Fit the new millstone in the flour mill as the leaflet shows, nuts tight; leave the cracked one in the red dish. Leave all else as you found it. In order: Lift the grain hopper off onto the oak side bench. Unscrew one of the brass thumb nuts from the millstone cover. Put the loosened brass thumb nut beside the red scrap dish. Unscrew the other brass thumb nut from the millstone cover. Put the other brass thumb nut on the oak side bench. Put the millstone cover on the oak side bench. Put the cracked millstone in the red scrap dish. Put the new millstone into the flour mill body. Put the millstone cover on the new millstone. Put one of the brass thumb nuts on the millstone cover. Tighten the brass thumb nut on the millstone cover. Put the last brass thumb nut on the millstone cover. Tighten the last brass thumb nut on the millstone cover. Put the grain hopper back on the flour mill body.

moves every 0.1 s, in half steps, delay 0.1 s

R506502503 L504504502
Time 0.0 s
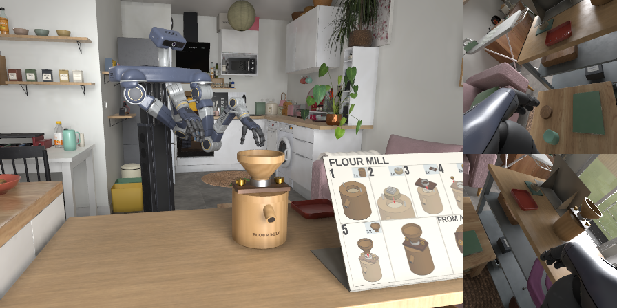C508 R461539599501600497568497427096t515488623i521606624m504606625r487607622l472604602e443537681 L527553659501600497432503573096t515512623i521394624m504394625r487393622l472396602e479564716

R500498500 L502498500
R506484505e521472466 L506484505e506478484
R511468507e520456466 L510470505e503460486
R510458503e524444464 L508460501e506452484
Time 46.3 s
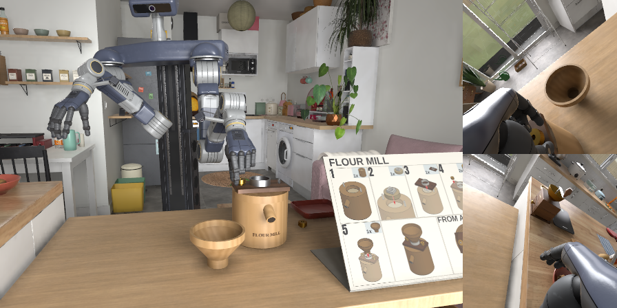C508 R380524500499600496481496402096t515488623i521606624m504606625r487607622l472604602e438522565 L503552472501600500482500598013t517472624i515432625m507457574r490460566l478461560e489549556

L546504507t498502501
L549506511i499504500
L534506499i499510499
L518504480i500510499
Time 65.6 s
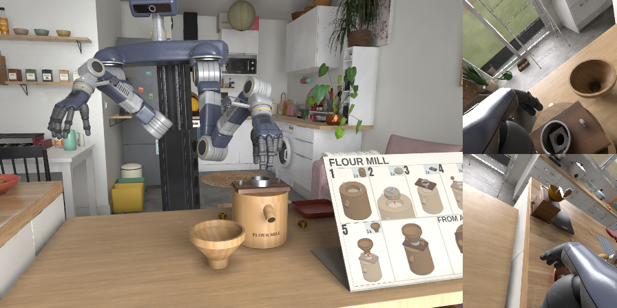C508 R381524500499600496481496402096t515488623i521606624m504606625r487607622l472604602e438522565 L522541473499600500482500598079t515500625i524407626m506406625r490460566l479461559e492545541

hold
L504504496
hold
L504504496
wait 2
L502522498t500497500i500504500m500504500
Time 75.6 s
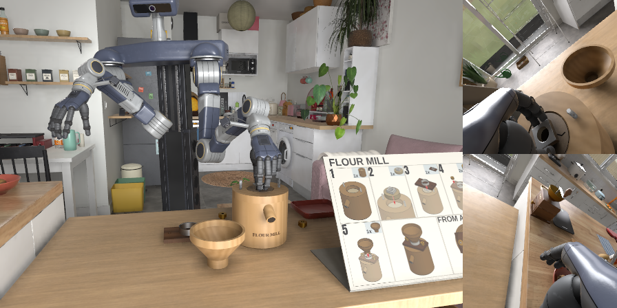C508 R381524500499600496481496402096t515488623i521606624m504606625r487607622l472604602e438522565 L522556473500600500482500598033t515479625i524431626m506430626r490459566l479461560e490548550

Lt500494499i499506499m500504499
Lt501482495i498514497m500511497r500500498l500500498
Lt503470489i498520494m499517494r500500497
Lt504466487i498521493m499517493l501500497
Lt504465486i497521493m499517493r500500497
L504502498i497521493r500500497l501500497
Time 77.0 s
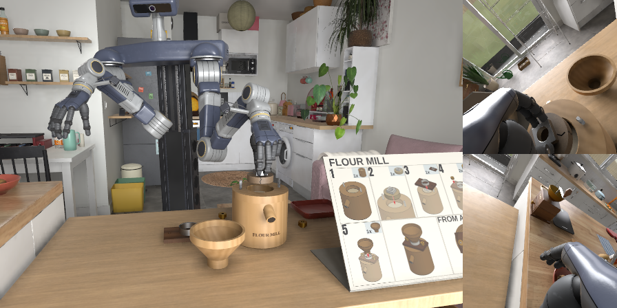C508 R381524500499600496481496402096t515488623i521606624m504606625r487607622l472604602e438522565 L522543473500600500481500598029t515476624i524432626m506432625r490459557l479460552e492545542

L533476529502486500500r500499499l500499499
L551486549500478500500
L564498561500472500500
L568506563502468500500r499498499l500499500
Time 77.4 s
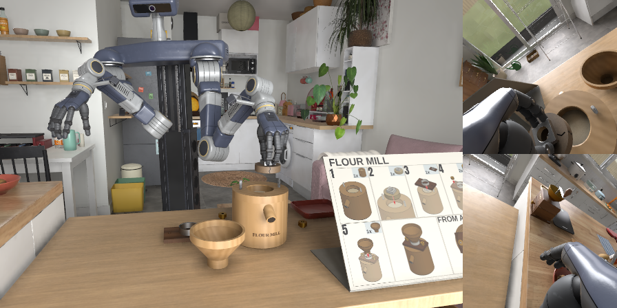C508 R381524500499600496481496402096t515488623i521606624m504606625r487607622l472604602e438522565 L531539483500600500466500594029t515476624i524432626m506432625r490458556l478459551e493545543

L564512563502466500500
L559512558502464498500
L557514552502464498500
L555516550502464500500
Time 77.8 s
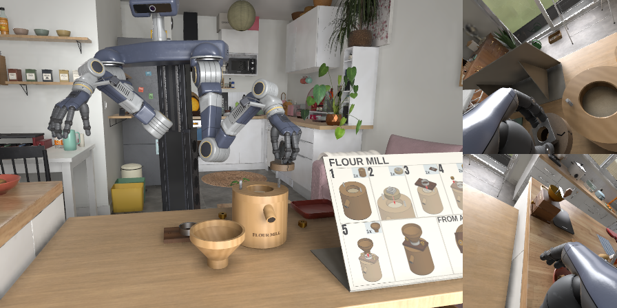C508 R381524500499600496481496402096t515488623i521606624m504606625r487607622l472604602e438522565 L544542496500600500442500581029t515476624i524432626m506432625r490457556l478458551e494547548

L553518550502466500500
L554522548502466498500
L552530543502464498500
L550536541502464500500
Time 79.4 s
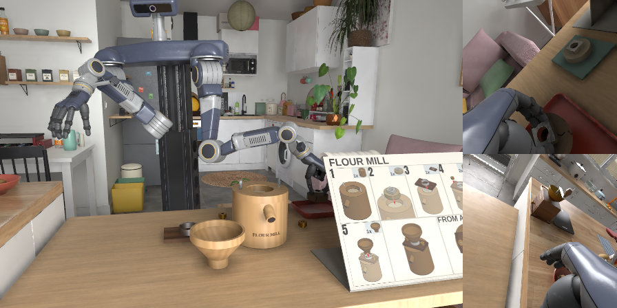C508 R381524500499600496481496402096t515488623i521606624m504606625r487607622l472604602e438522565 L580578529500600501400500503029t515476624i524432626m506432625r490457556l478458551e491550557

hold
hold
hold
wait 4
L508520503
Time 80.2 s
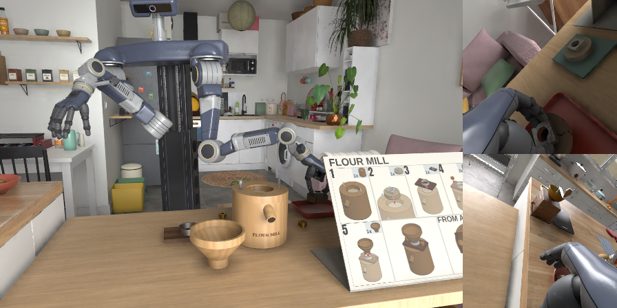C508 R381524500499600496481496402096t515488623i521606624m504606625r487607622l472604602e438522565 L580578529500600501400500503029t515476624i524432626m506432625r490457556l478458551e491550557

L508534505
L508538505
L508534503
L508530503
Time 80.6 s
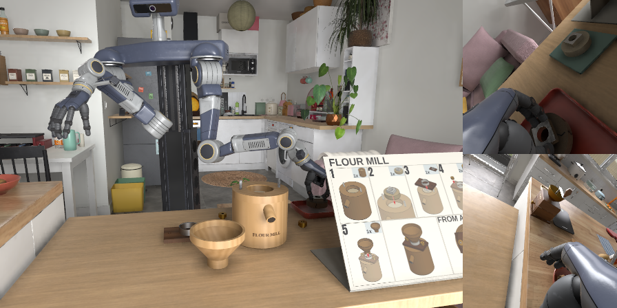C508 R381524500499600496481496402096t515488623i521606624m504606625r487607622l472604602e438522565 L580585529500600501400500503029t515476624i524432626m506432625r490457556l478458551e490550559

L508524503
L508516503
L508508503
hold
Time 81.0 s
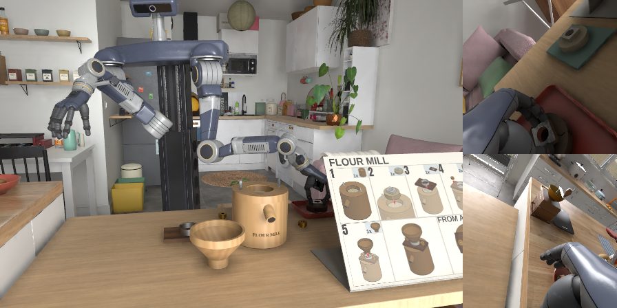C508 R381524500499600496481496402096t515488623i521606624m504606625r487607622l472604602e438522565 L580587529500600501400500503029t515476624i524432626m506432625r490457556l478458551e490550559

hold
L508506503t501482495i498511497m500509497
Lt501500500i500501500m500501500
Lt500501500i500498500m500499500
Lt500502500i500497500m500497500
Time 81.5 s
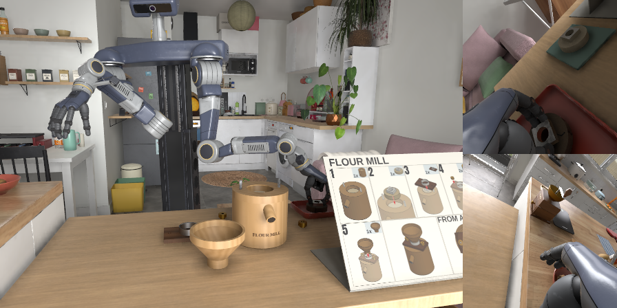C508 R381524500499600496481496402096t515488623i521606624m504606625r487607622l472604602e438522565 L580587529501600501400501503031t515478624i524431626m506431625r490457556l478458551e490550559

Lt500502500i500496500m500496500
Lt500507500i500493500m500492500r500501502l500501501
Lt500511500i500489500m500488500r501504504l501502505
Lt500508500m500492500r500501505l500501503
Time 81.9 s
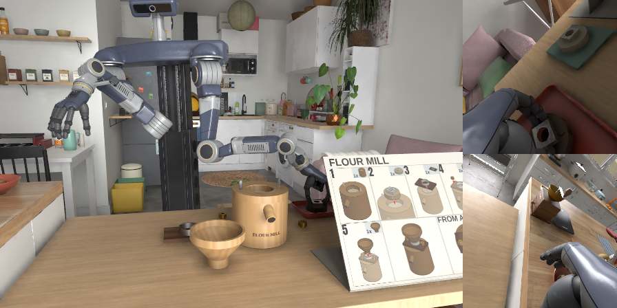C508 R381524500499600496481496402096t515488623i521606624m504606625r487607622l472604602e438522565 L580587529501600501400501503043t515483624i524425626m506424625r490457557l478458552e490550559

Lr500501503l501502505
Lr500499504l501501504
L508496503
L508478503r500500503
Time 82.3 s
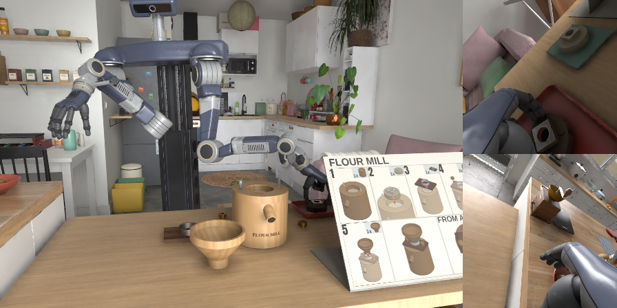C508 R381524500499600496481496402096t515488623i521606624m504606625r487607622l472604602e438522565 L580587529500600501400500503055t515489624i524418626m506418625r490459562l479461558e490550559

L510458501r500500502l500500502
L513444495500496502500
L526444482500494502500t500499500r500501501
L546452466500494500500r500501501
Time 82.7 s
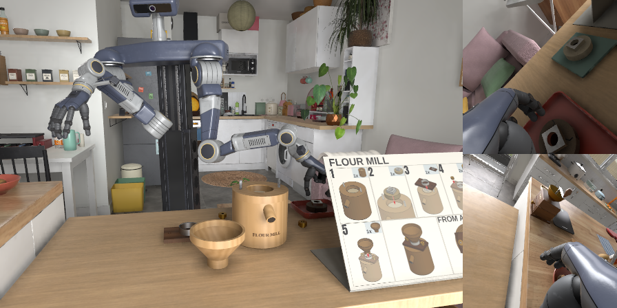C508 R381524500499600496481496402096t515488623i521606624m504606625r487607622l472604602e438522565 L581575528500600500400500501056t515489624i524418626m506418625r490459565l479461560e494549553

L561468452500492500500
L574488439500490502500
L583508430502488502500
L582520424502488502500
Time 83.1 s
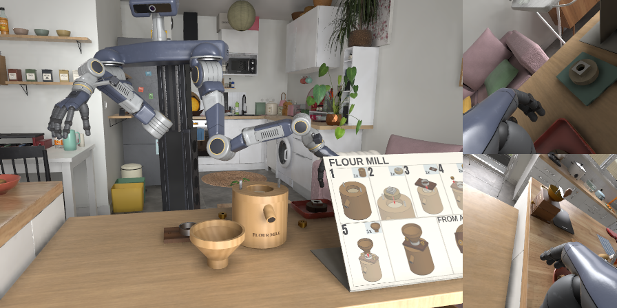C508 R381524500499600496481496402096t515488623i521606624m504606625r487607622l472604602e438522565 L594569516500600500400500495055t515488624i524418626m506418625r490460566l479461560e507540537

L577530417504490504500
L571544413503492508500
L561564410505496511500
L542592406509500515500
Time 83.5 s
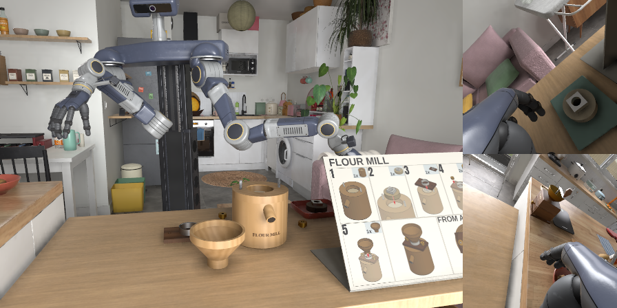C508 R381524500499600496481496402096t515488623i521606624m504606625r487607622l472604602e438522565 L611569500499600500401499486055t515488624i524418626m506418625r490460566l479461560e524525527

L513616415510506521500
L485634432
L463636448510512523500
L450628455
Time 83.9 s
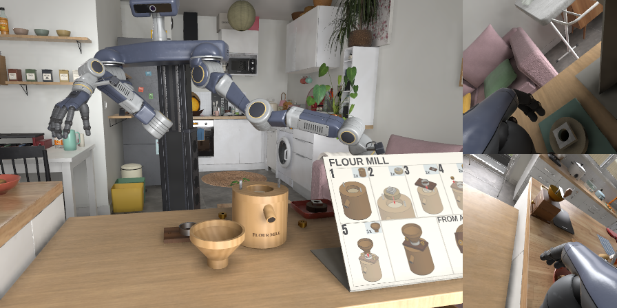C508 R381524500499600496481496402096t515488623i521606624m504606625r487607622l472604602e438522565 L622573491501600499402501483055t515488624i524418626m506418625r490460566l479461560e539511528

hold
L445614462
hold
hold
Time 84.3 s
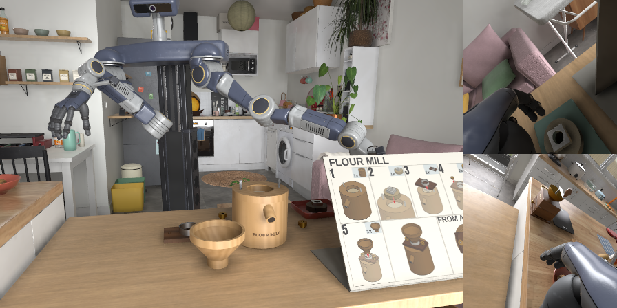C508 R381524500499600496481496402096t515488623i521606624m504606625r487607622l472604602e438522564 L621575490500600499401500483055t515488624i524418626m506418625r490460566l479461560e539511528

L453628463512512523500t500495500i500504500m501505500
L455642463510512521500
L459640464508512519500t500495500i500505500m500505500
L457638466508512519500t500496500i500506500m500505500
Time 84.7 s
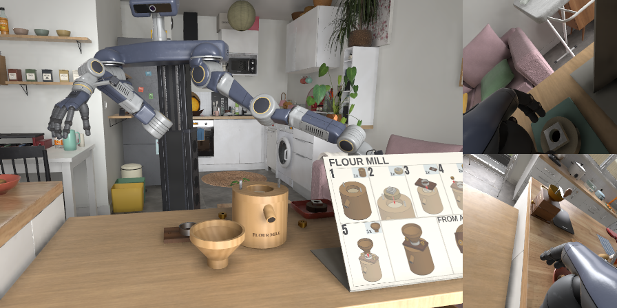C508 R381524500499600496481496402096t515488623i521606624m504606625r487607622l472604602e438522565 L621579490502600497401501484047t515484624i524421626m507423625r490460566l479461560e541510529

L455632467508512519500t500496500i500506500m500505500
L457624468t500496500i500507499m500505500
L461614468t500496500i500507500m500505500
Lt500496500i500506500m500501500
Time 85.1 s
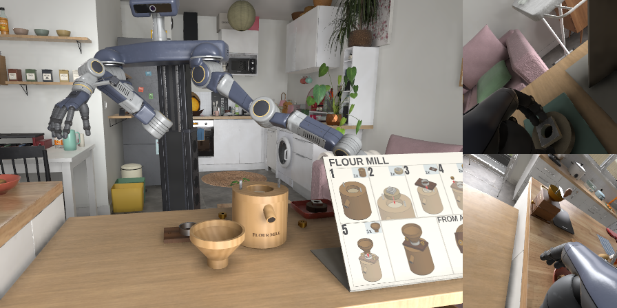C508 R381524500499600496481496402096t515488623i521606624m504606625r487607622l472604602e438522564 L620584490504600496401503485036t515480624i524429626m506428625r490460566l479461560e540512530

Lt500496500i500506500
Lt500495500i500508499
Lt500495500i499508499
Lt500495500i499506499
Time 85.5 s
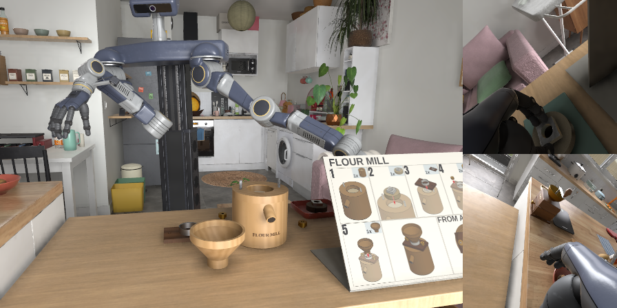C508 R381524500499600496481496402096t515488623i521606624m504606625r487607622l472604602e438522565 L620584490504600496401503485029t515475625i525432626m507428625r490460566l479461560e540512530

Lt500495500i499503499
Lt500496500
Lt500496500
L463608468t500494498i499508498m500505499r500500499l500500499
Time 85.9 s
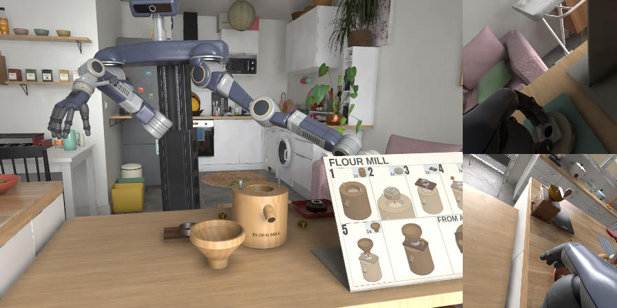C508 R381524500499600496481496402096t515488623i521606624m504606625r487607622l472604602e438522565 L620584490504600496401503485025t515470625i524431626m507428625r490460566l479461560e540512530

L465594464512508523500l500500498
L466578460516510526500t500494498r500500498
L444562454521516530500t501495499i499507499m500503499l501500498
L432530457517522528500t501496499m500502499r500499498
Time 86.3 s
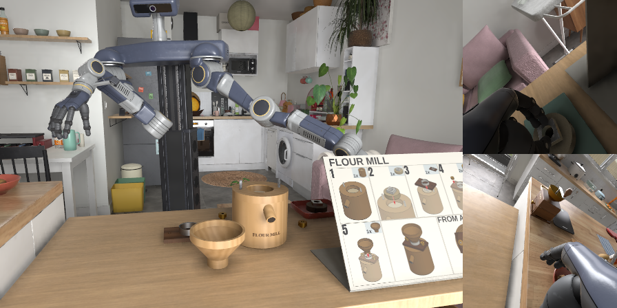C508 R381524500499600496481496402096t515488623i521606624m504606625r487607622l472604602e438522564 L620581489502600498401502486014t515464623i523438624m506432625r490460564l478461558e538512528

L425500466512528519500t500496499i500503500m500503500r500499498l500500498
L426506475509528513500t499502502i501502501m500503501r500500503l500500502
L452530479507520511500i501502501
L481542486t499501502i500503501m500504501
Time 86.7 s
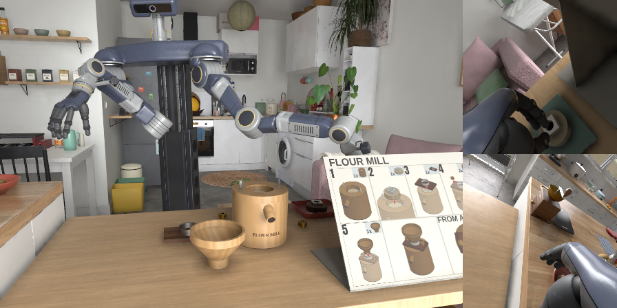C508 R380524500499600496481496402096t515488623i521606624m504606625r487607622l472604602e438522564 L609570485499600501400499500009t515462623i524441625m507435625r490460564l479461558e524523525

Lt500497500i500505500m500504500
Lt500495500i500506500m500505500
L489548485t500495500i500506500m500505500
L487548485507504511500t500496500m500505500
